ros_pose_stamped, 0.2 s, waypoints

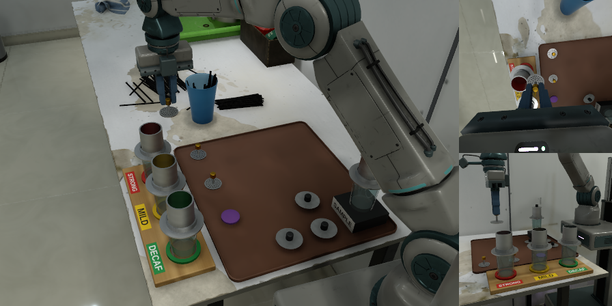R 610 312 226, 0 0 -100, 5 -100 0, 13. Camera -229 427 743, 74 -23 -63, -29 -96 2
pose: {position: {x: 0.6099, y: 0.3116, z: 0.2259}, orientation: {x: -1.000, y: -0.026, z: 0.002, w: 0.001}}
gripper: {position: 0.0127}

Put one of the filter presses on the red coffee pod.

pose: {position: {x: 0.6131, y: 0.3499, z: 0.2287}, orientation: {x: -1.000, y: -0.026, z: 0.001, w: 0.002}}
gripper: {position: 0.0100}
